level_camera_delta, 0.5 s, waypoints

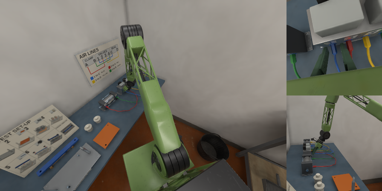R -234 822 862, -48 83 29, 52 0 85, 34. Base. Head -23 47. Camera 877, 0 73 69, 100 0 0

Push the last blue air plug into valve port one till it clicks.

R535418482501500501500 B500500500
